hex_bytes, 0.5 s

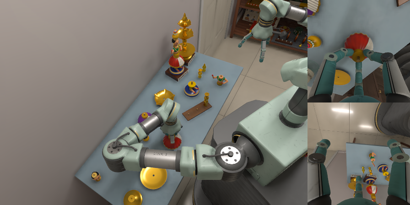R 444 814 877, 0 100 0, -84 0 -54, 142, tips 0 -82 147, 71 41 147, -71 41 147. L -21 983 489, 0 100 0, 84 0 53, 28, tips 0 21 146, 19 -11 146, -19 -11 146. Base. Camera 1048, -9 81 58, 99 11 0

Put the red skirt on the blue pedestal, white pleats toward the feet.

8038047FD80080080000080080080080080080080080080093093948D7FE7FB9F6E89800800800800800800800800800800800800
